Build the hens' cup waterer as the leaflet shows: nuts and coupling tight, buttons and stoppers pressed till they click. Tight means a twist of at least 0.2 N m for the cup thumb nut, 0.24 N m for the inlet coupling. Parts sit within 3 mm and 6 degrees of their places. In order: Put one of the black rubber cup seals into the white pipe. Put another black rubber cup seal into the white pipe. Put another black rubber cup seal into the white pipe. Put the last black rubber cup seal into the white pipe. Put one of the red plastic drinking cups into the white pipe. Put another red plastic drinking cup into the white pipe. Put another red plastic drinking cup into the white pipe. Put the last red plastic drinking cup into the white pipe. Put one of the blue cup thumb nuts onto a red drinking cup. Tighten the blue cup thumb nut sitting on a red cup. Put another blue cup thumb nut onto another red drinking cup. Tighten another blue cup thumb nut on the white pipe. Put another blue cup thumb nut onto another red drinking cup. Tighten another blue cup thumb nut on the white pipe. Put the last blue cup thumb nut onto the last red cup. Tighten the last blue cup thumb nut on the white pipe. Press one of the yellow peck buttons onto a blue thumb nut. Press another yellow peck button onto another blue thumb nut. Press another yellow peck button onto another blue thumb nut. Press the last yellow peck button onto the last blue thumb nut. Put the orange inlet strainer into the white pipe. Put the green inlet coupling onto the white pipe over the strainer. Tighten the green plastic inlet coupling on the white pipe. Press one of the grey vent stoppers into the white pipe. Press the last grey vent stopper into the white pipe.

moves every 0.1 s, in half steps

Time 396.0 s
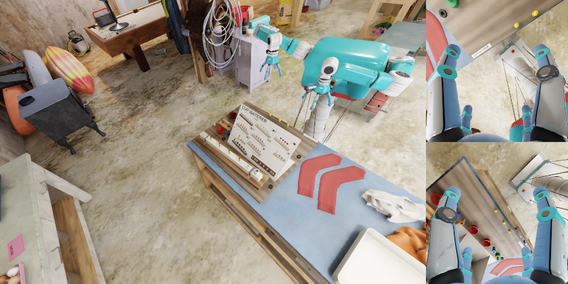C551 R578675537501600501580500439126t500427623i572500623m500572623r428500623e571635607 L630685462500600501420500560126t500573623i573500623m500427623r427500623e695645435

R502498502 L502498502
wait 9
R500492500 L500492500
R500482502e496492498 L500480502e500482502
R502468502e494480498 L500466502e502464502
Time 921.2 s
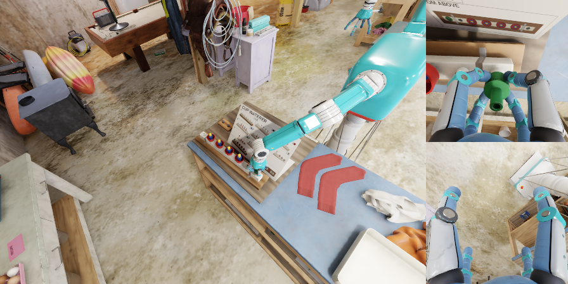C551 R731650592499600500425499434126t500427623i572500623m500572623r428500623e801595571 L534723375500600500600500491031t500522622i522500622m500478622r478500622e595631383

L500496498498608502500t500489495i483501492m500516493r516501493
L500496498498608502500i483501492r516501493
L500496498500608502500i483501492r516501493
L500496498500608502500
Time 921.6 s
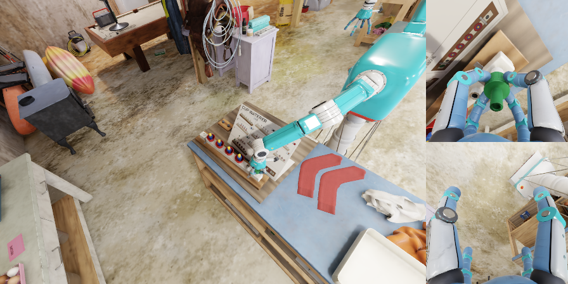C551 R731650592499600500425499434126t500427623i572500623m500572623r428500623e801595571 L535723375500600500561500421030t500522622i522500622m500478622r478500622e596631382

L500496498498608502500
L500496500498610502500
L500496500498608502500
L500496498500608502500t500492497i487501494m500513495r514501494
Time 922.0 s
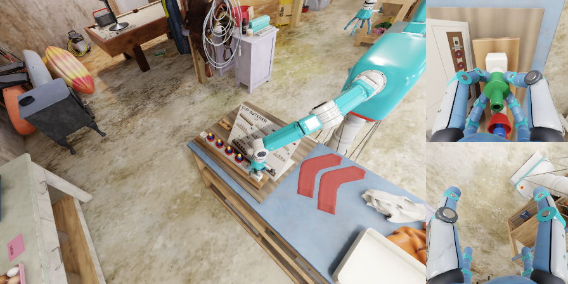C551 R731650592499600500425499434126t500427623i572500623m500572623r428500623e801595571 L534723375500600500484500401030t500522622i522500622m500478622r478500622e596632382

L500496498500608502500t500494498i490501496m500510496r511501496e498496504
L500496500498608502500i489501495m500511495r512501495
L500496500498608502500t500492496i487501494m500513494r514501493
L500496498500602502500t500493497i489501496m500510496r511501495
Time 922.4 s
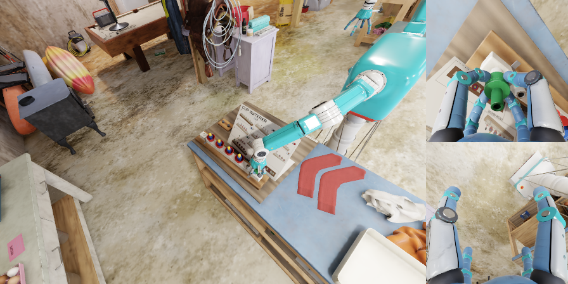C551 R731650592499600500425499434126t500427623i572500623m500572623r428500623e801595571 L534723375500600500417500445031t500522622i522500622m500478622r478500622e596631382

L500496500500564502500i490501496r511501495
Li489501495m500511495r512501495
Li490502496m500510496r511502496
L500496500500500500500i490502496r511502495
Lt500495498i492501497m500508497r509501497
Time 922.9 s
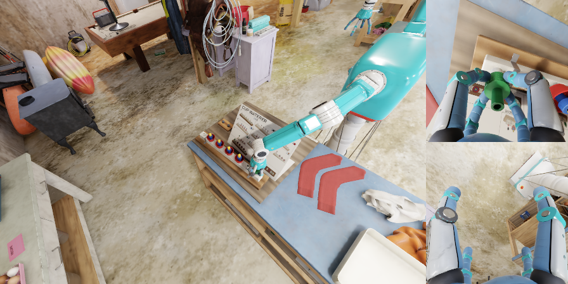C551 R731650592499600500425499434126t500427623i572500623m500572623r428500623e801595571 L534723375500600500405500470031t500522622i522500622m500478622r477500622e596632382

L500496500500496500500t500498499i497500499m500503499r503500499
L500496500500490500500t500501500i501500500m500499500r499500500
L500496500500478500500t500502500i502500500m500498500r498500500
L502496500500458500500t500502500i502500500m500498500r498500500
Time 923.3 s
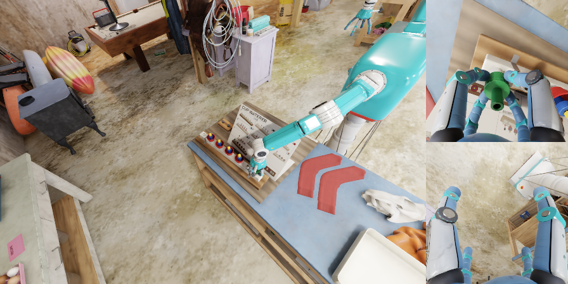C551 R731650592499600500425499434126t500427623i572500623m500572623r428500623e801595571 L534723375500600500407500465034t500523622i523500622m500476622r476500623e596632382

L502496500502426498500t500502500
L502498500502398498500
L500500500502384498500t500502500i502500500m500498500r498500500
L500498498502382498500i503500500
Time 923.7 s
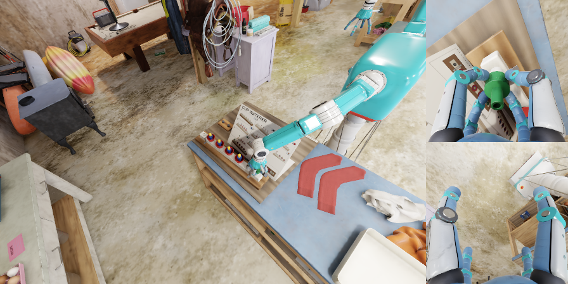C551 R731650592499600500425499434126t500427623i572500623m500572623r428500623e801595571 L534723375500600500454500411038t500526622i525500622m500475622r475500623e596631382

L502498498502382498500t500502501i503500501m500498501
L502498500502382498500r498500501
L500498500502382498500
L500498500500382498500m500499500
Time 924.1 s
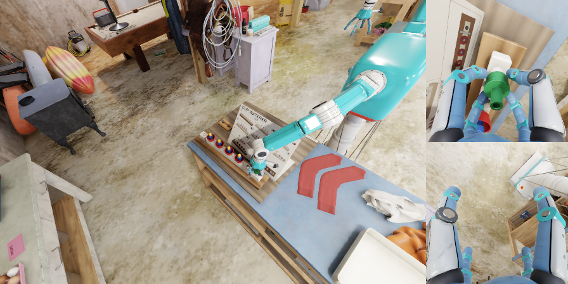C551 R731650592499600500425499434126t500427623i572500623m500572623r428500623e801595571 L534723375500600501541500409042t500528623i528500623m500473623r472500623e596631382

L500498500500382498500
L500498500502382498500
L500498500502382500500
L502498500502382498500
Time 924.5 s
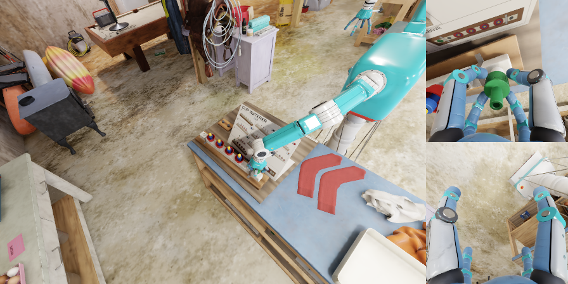C551 R731650592499600500425499434126t500427623i572500623m500572623r428500623e801595571 L534723375500600500593500464042t500528623i528500623m500472623r472500624e596631382

L502498498502380498500
L502498498502382498500e496494506
L500498500502382498500
L498496502502382498500
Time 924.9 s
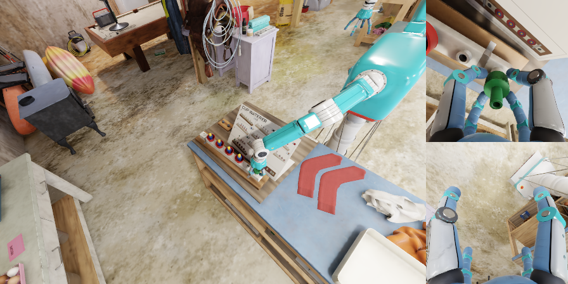C551 R731650592499600500425499434126t500427623i572500623m500572623r428500623e801595571 L534723374500600501586500550043t500528623i528500623m500472623r472500624e595630383

L502498498500382498500
L502498498500382498500
L502498500502382500500
L500498500502380500500
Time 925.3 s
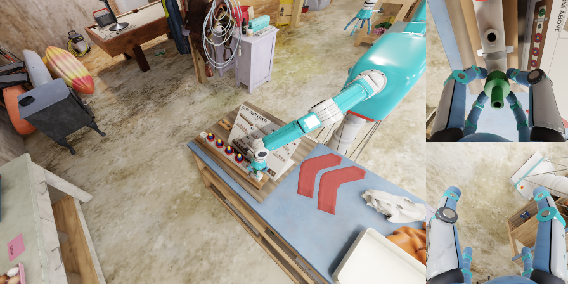C551 R731650592499600500425499434126t500427623i572500623m500572623r428500623e801595571 L535723375500600500503500600043t500528623i528500623m500472623r472500624e595630383

L500496500502380498500
L500498500502382498500
L500498500500382498500
L500498500500390498500
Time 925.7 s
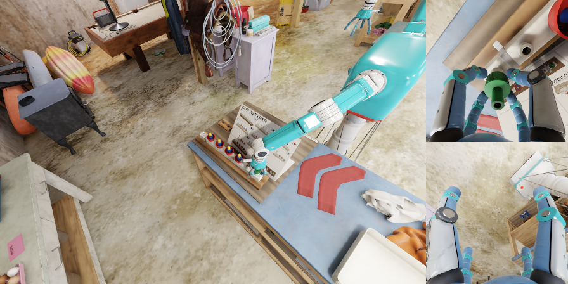C551 R731650592499600500425499434126t500427623i572500623m500572623r428500623e801595571 L534723375500600500424500564043t500528623i528500623m500472623r472500624e595630384

L502498500502432500500
hold
L500498498500496500500
hold
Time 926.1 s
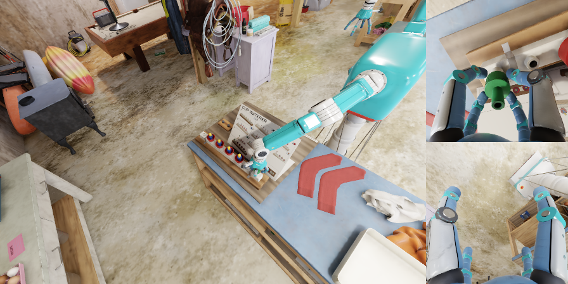C551 R731650592499600500425499434126t500427623i572500623m500572623r428500623e801595571 L535723374500600500408500538043t500528623i528500623m500472623r472500624e595630384

hold
L500496500500504500500t500496500i495500500m500504500r505500500
L502496500500510500500t500489500i489500500m500511500r511500500
L502498500500524500500t500496499i494500498m500506499r507500498
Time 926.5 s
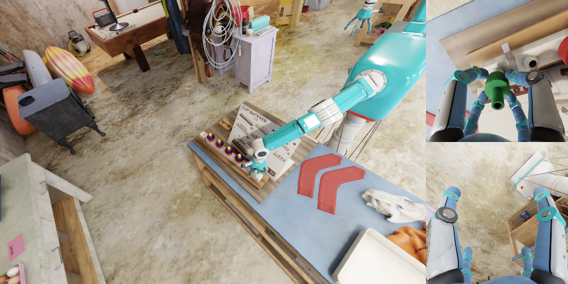C551 R731650592499600500425499434126t500427623i572500623m500572623r428500623e801595571 L534723375500600500409500541036t500524623i525500624m500475623r475500624e595630384

L500498500500542500500t500497500i497500500m500502500r504500500
L500500500498570500500t500495498i494500498m500505498r507500497
L502498498498596502500t500489496i486500495m500513495r514500495
L502498498500608502500t500486494i481500491m500519492r520500491
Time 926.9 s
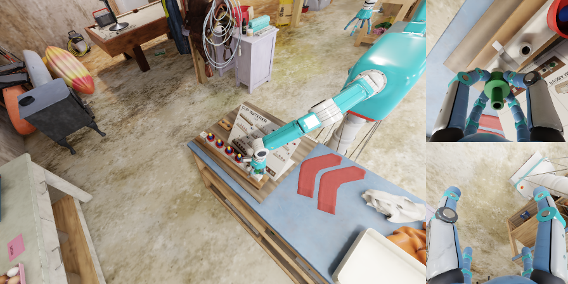C551 R731650592499600500425499434126t500427623i572500623m500572623r428500623e801595571 L534723375500600500441500581031t500522623i522500623m500477623r478500624e595630383

L502498498500610502500
L502498498498610502500t500486493i480500490m500519491r520500490
L502498498498608502500t500485493r521500490
L500498498498608502500e498498504
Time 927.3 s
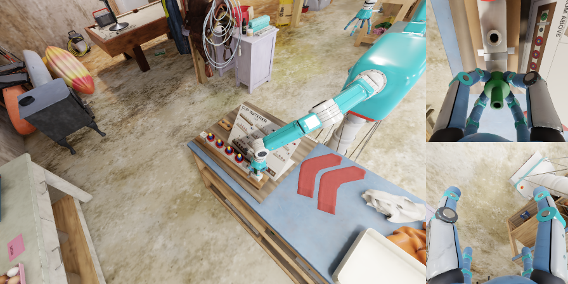C551 R731650592499600500425499434126t500427623i572500623m500572623r428500623e801595571 L534723375500600500519500598030t500521623i521500623m500478623r479500623e595631383

L500498498498610502500i479500490
L500496498498610502500
L500498498498608502500
L500498498498610502500
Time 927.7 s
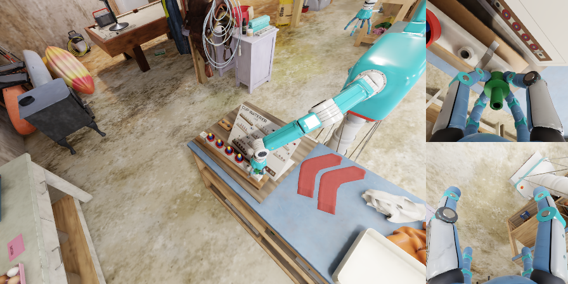C551 R731650592499600500425499434126t500427623i572500623m500572623r428500623e801595571 L534723375500600500585500552030t500521623i521500623m500478623r479500623e595630383

L500496498498610502500
L500498498498608500500
L500498498500608502500
L500496498500610502500
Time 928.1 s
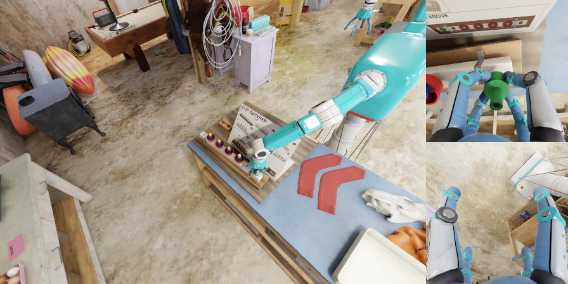C551 R731650592499600500425499434126t500427623i572500623m500572623r428500623e801595571 L535723375500600500596500473030t500521623i521500623m500478623r479500623e595631383

L500496498498610502500
L500498498498610502500
L500496498498610502500
L500496500500610502500m500520490
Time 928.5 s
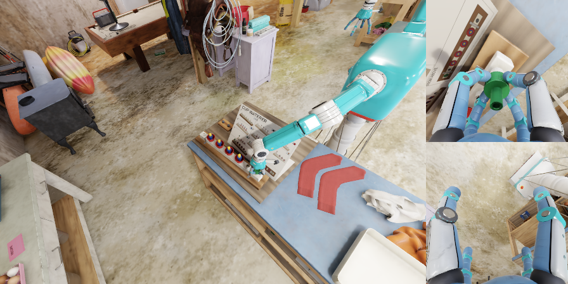C551 R731650592499600500425499434126t500427623i572500623m500572623r428500623e801595571 L535723375501600500545500410030t500521623i521500623m500478623r479500623e595632382

L500498500500608502500
L500496500498608502500
L500496500498610502500e498496504
L500498500500610502500
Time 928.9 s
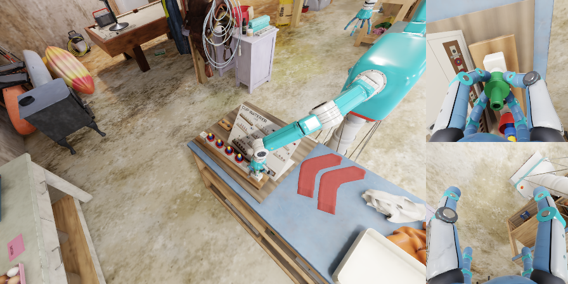C551 R731650592499600500425499434126t500427623i572500623m500572623r428500623e801595571 L534723375501600499465500407030t500521623i521500623m500478623r478500623e595632382

L500496500500610502500
L500496500500608502500
L500496500500602502500
L502496500500564502500
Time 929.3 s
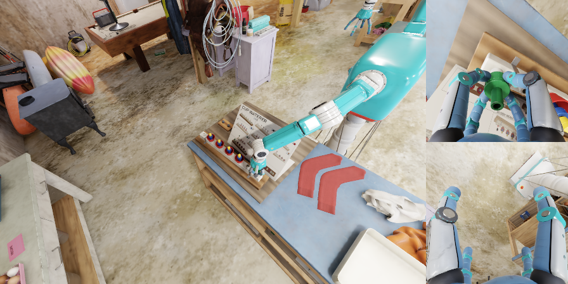C551 R731650592499600500425499434126t500427623i572500623m500572623r428500623e801595571 L534723375500600500408500461030t500521623i521500623m500478623r478500623e596632382

L502496500500522500500
hold
hold
hold
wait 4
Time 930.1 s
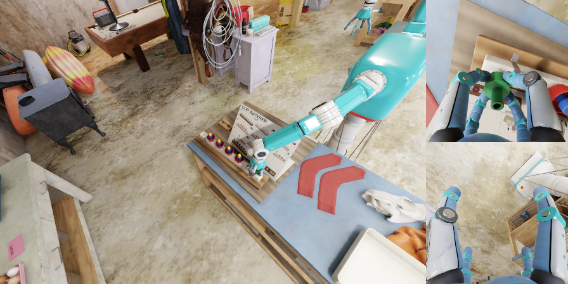C551 R731650592499600500425499434126t500427623i572500623m500572623r428500623e801595571 L534723375501600500405501470030t500521623i521500623m500478623r478500623e596632382

L502494500500496500500t500493497i489500496m500510496r511500496
L502494500500490500500t500499500i499500500m500501500r501500500
L502496500500478500500t500501500i501500500m500499500r499500500
L502496500500458500500t500503500i503500500m500497500r497500500
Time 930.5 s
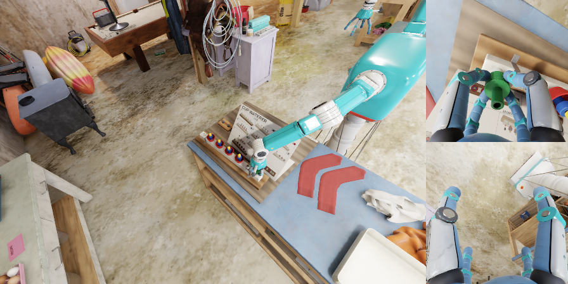C551 R731650592499600500425499434126t500427623i572500623m500572623r428500623e801595571 L534723375501600500406500465032t500522624i522500624m500477623r477500624e596632382

L502496500500426500500t500503499i503500499m500496499r497500499
L502498500502398500500t500505499i505500499m500495499r495500499
L500498500502386498500i504500500m500496500
L500498498502384498500t500502500r497500500
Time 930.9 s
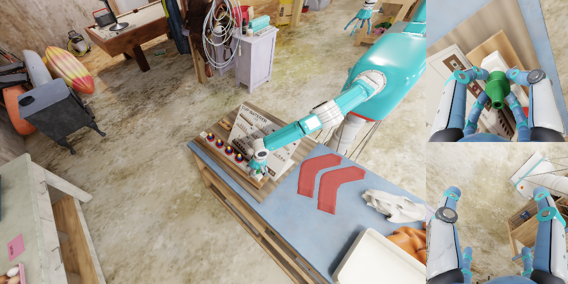C551 R731650592499600500425499434126t500427623i572500623m500572623r428500623e801595571 L535723375500600500454500411041t500527623i527500623m500473623r473500623e596631382

L500498500502384498500r499500500
L502498500502382498500
L500498500502382498500
L500498500502382498500
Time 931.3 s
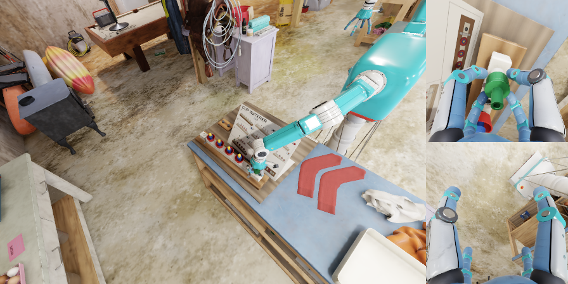C551 R731650592499600500425499434126t500427623i572500623m500572623r428500623e801595571 L535723375500600500539500408043t500528623i528500623m500472623r472500623e596631382

L500498500502384498500
L500498498500384498500
L502498498500382498500e496494506
L502498500502382500500
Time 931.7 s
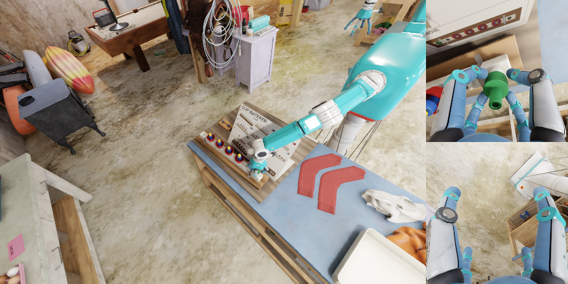C551 R731650592499600500425499434126t500427623i572500623m500572623r428500623e801595571 L535723374500600500592500462043t500528623i528500623m500472623r472500623e595631383

L500496500502384500500
L502498498502384498500
L500498500502384498500
L500498500502384498500
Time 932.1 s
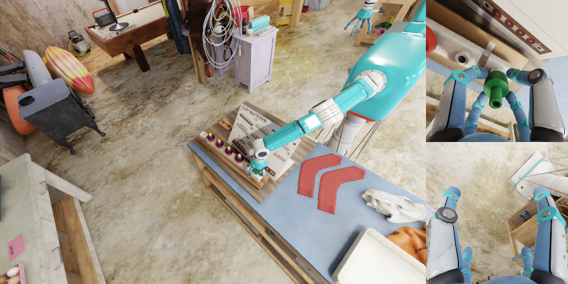C551 R731650592499600500425499434126t500427623i572500623m500572623r428500623e801595571 L535723375500600500582500557043t500528623i528500623m500472623r472500623e595630383

L500498500502384498500
L500498500502390498500
L502498500500432500500
L502498500500476500500
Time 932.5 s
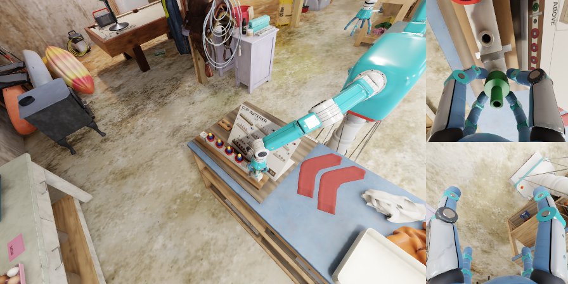C551 R731650592499600500425499434126t500427623i572500623m500572623r428500623e801595571 L535723375500600500523500597043t500528623i528500623m500472623r472500623e595630383

L500496500
hold
Lt500496500i495500500m500504500r504500500
L500498500500504500500t500489500i489500500m500511500r511500500
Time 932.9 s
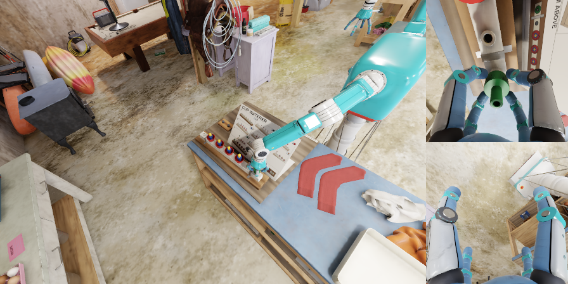C551 R731650592499600500425499434126t500427623i572500623m500572623r428500623e801595571 L535723375500600500522500598040t500526623i526500623m500473623r473500623e595630383

L500498500500510500500t500497499i494500498m500506498r506500498
L502498498500524500500t500498500i499500500m500502500r503500500
L502498498500542500500t500496498i494500497m500505498r505500498
L502498500498566502500t500490497i485500495m500513496r512500496
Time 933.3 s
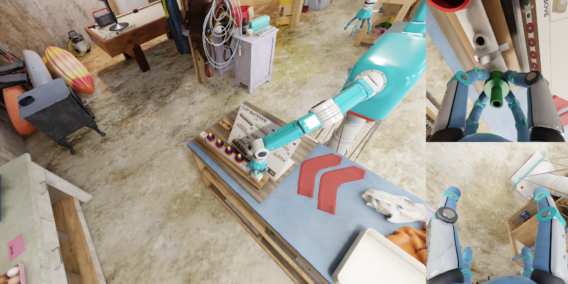C551 R731650592499600500425499434126t500427623i572500623m500572623r428500623e801595571 L535723375500600500545500589033t500523623i523500623m500477623r477500623e595631383

L502498500498588502500t500485494i478500490m500520491r519500491
L500498498498598502500i478500490m500521491r520500491
L500498498498600502500m500521490
L502498498498600500500
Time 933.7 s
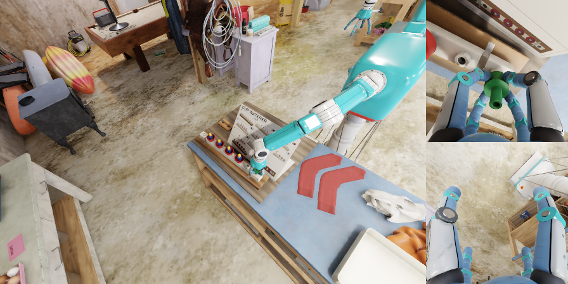C551 R731650592499600500425499434126t500427623i572500623m500572623r428500623e801595571 L535723375499600500593501536030t500521623i522500623m500478623r479500623e595631383

L502498500500598500500
L502498500500600502500
L502498500498598502500
L502496500498580500500
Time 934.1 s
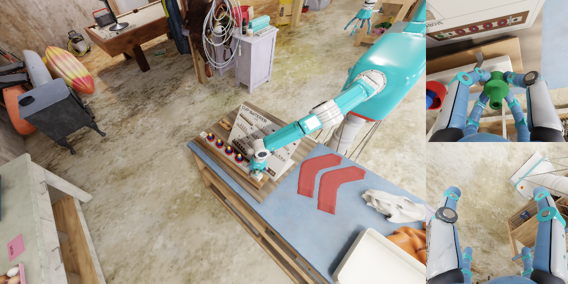C551 R731650592499600500425499434126t500427623i572500623m500572623r428500623e801595571 L535723375500600500596500472030t500521623i522500623m500478623r478500623e596631382

L502498500500564500500
L502498500500556502500e496496504
L502496500500554502500
L502498500498554500500
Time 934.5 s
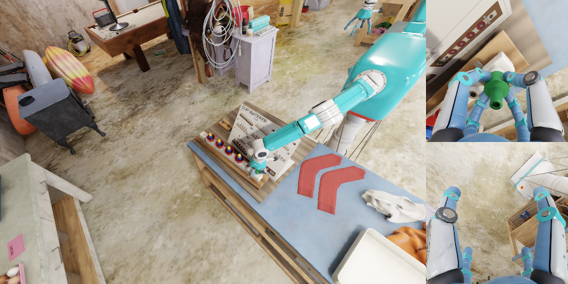C551 R731650592499600500425499434126t500427623i572500623m500572623r428500623e801595571 L535723375500600500570500429030t500521623i522500623m500478623r478500623e595631383

L502498500498554500500
L502498500500554502500
L502498500500554502500
L502498500500554500500
